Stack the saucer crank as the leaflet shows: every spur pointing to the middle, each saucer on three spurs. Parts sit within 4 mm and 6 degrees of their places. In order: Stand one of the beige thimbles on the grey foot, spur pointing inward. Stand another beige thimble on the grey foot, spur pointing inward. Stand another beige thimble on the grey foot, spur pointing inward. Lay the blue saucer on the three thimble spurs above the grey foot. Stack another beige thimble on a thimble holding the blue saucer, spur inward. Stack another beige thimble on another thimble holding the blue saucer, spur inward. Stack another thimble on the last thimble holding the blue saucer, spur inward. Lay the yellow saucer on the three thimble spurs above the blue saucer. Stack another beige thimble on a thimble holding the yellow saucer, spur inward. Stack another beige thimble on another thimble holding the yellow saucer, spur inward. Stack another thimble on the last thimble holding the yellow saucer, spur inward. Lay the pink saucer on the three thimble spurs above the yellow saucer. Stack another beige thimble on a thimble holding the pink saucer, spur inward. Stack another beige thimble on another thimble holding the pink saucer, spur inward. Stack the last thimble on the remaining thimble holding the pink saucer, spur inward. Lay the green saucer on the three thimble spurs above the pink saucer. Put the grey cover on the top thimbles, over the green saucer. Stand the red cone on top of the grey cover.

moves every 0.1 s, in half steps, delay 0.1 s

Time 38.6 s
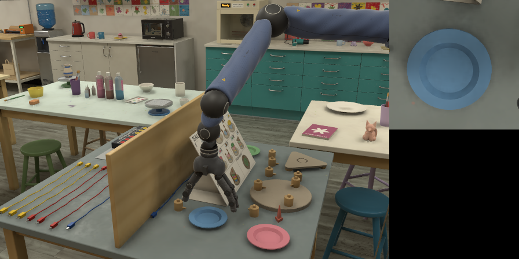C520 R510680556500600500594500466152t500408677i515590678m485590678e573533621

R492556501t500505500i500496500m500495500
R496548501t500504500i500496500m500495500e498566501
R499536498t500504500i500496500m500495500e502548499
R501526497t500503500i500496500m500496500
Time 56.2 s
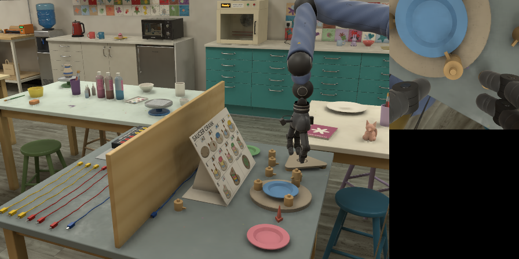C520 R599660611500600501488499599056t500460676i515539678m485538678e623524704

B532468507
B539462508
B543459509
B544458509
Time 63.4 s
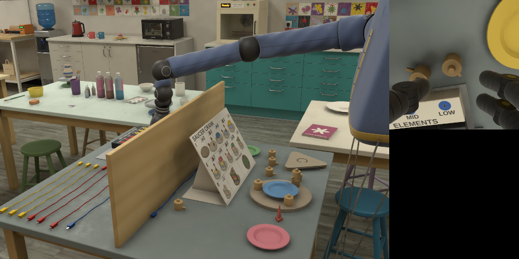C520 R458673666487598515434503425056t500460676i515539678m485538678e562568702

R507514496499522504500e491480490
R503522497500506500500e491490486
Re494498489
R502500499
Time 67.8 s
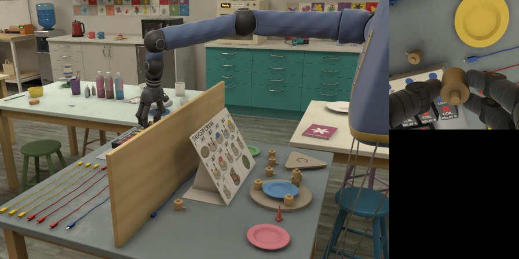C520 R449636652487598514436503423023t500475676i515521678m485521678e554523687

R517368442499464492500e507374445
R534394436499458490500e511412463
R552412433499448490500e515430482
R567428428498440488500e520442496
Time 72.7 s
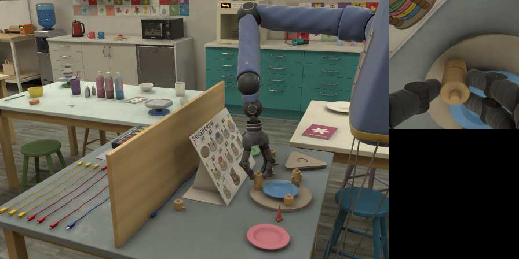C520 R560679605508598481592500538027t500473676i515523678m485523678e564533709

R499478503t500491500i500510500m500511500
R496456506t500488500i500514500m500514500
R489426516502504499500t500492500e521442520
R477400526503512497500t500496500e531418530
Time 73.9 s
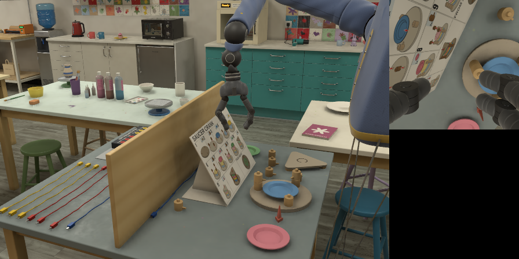C520 R535628626506599484599493490055t500460677i515539678m485538678e583494722

R421416555509550495500e519464500
R417422556509552495500e513470496
R412430560509554495500e505476490
R409440563510556497500e495484485
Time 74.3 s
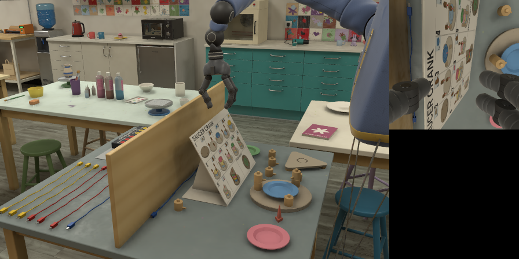C520 R518610639505599488588490454055t500460677i515539678m485538678e587487722

R406452567510558497500e487494481
R403468570510560497500e478506478
R402488572510562499500e470516474
R402502572510562499500
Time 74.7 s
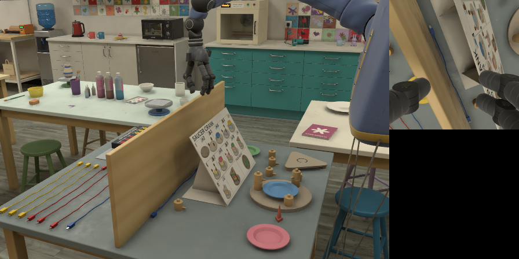C520 R497601654504600491560490420055t500460677i515539678m485538678e583486717

R403522572510562499500
R406538567509562501500
R415564562509560503500
R427582553509556503500e450576470
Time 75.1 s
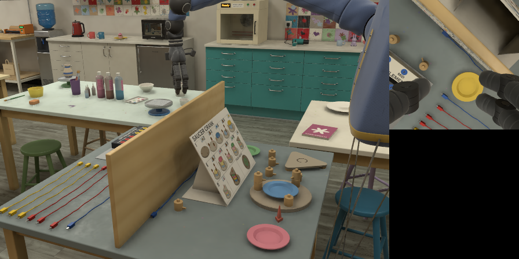C520 R476607670502600495517494402055t500460677i515539678m485538678e574497711

R440604543507548502500e453584471
R456616531505540503500
R470626523506530504500
R478630516506522504500
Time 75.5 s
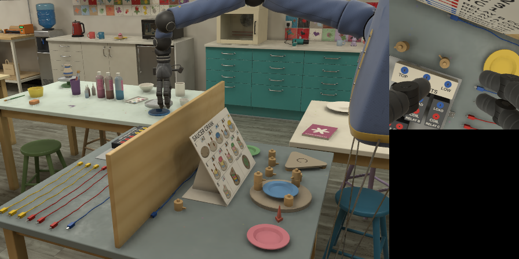C520 R464629680502600498483498401055t500460677i515539678m485538678e565515707

R484634509503514503500e470596480
R489634504503510503500
R494630500503506503500
R499622498
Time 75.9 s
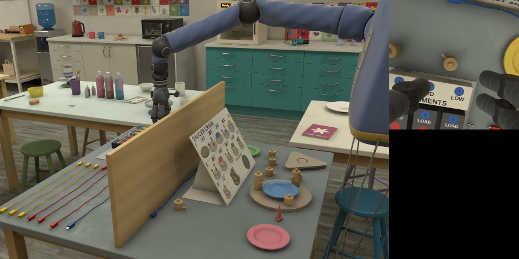C520 R460657683501600500472500404055t500460677i515539678m485538678e560533703

R501594497501500502500
R503564495501500502500
R503532495
hold
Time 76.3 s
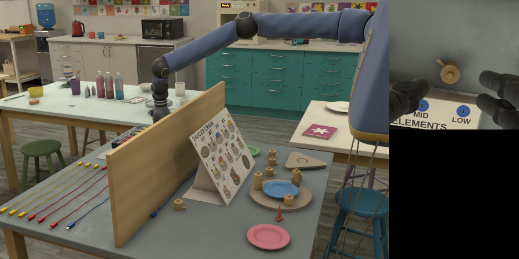C520 R460675683501600500471500404055t500460677i515539678m485538678e559544702

hold
hold
R499522504t500504500i500496500m500495500
R497544511t500505500i500495500m500494500e488538477
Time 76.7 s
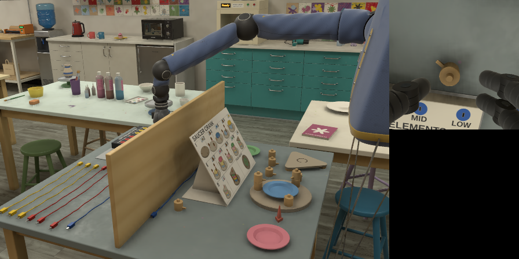C520 R460676683500600500471500404055t500460677i515539678m485538678e559544702

R497554509500498500500t500505500i500495500m500494500e491544473
R497546505t500505500i500495500m500494500e490542476
R503540501t500505500i500495500m500494500
R502530499t500505500i500495500m500494500
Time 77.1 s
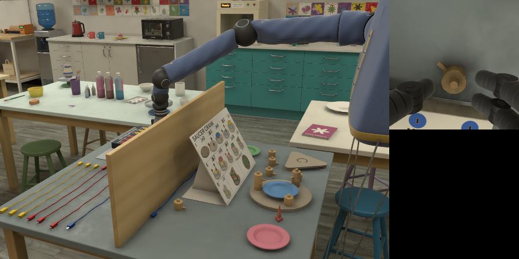C520 R459687685500600500472500404042t500467677i515532678m485530678e558552698

R503522497t500505500i500495500m500494500
R503514497t500505500i500495500m500494500
R501506497t500505500i500495500m500494500
R502504499t500505500i500495500m500494500
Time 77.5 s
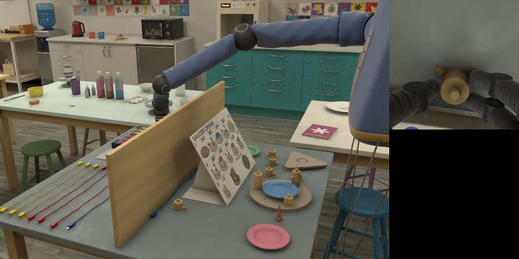C520 R459692685500600500472500404029t500473677i515526678m485523678e557555697

Rt500500499i500495500m500499500
Rt500501500i500499500m500498499
Rt500506498i500497499m500495498
Rt500511497i500495498m500492498
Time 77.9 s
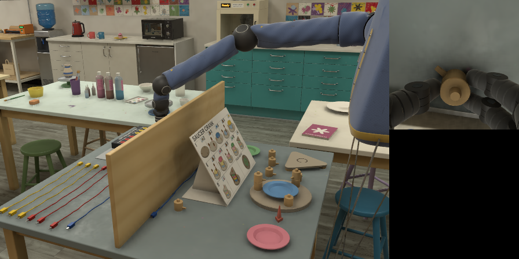C520 R459693685500600500472500404026t500474677i515523678m485521678e557556697

Rm500493498
Rt500509497i500494498
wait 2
R501474497
R503446497
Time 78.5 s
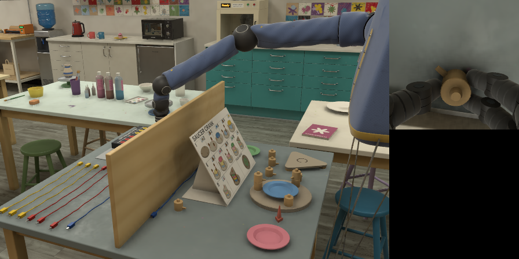C520 R459692685500600500472500404023t500476676i515523678m485520678e558555698

R503410497t500509497i500493498m500492497
R505386496t500510497e505430515
R505372496500498500500t500511496i500492497m500491497e507420515
R508368491t500512496e506420506
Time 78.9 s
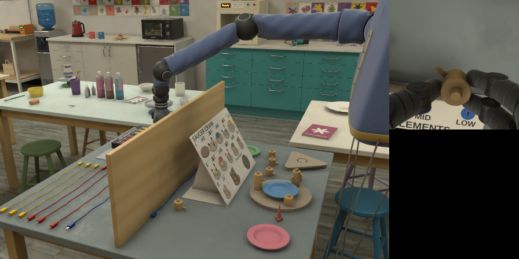C520 R460670685499600500473500404023t500476676i515523678m485520678e560539704

R509364489499496498500
R513364487499496498500m500491497
R520368483499494498500
R523368480499492498500
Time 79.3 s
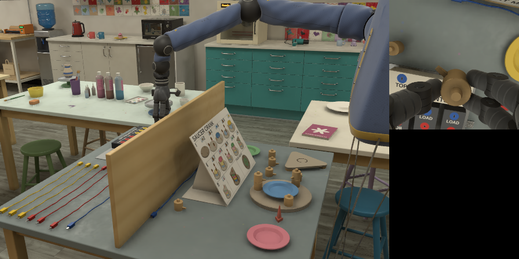C520 R462642683499600500476500403023t500476676i515523678m485520678e565520709

R529370472499490498500e516422497
R536376463501488497500e520422496
R551384450501484497500e526426502
R562396440499480498500e528426503
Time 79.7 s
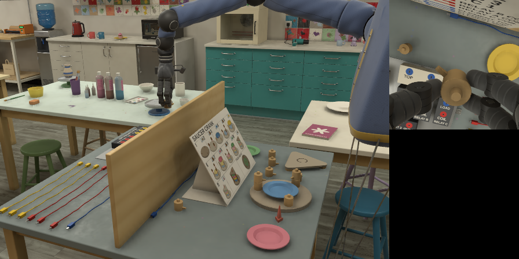C520 R470616675499600501485500401023t500476676i515523678m485520678e571503711

R574414430499476498500e532414496
R584432422499476498500e530424494
R590450416499476498500e528446501
R595466412499474496500
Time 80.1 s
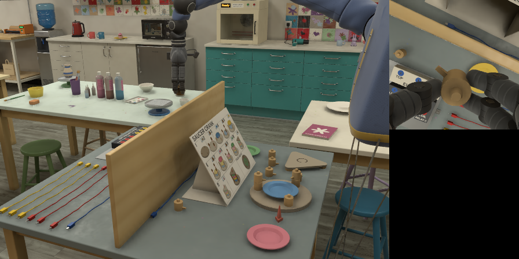C520 R487601660498600501502501400023t500476676i515523678m485520678e580486712

R597478409499474496500
R598490407499474496500
R598502407499476498500e503490495
R598512407499476498500e497492490
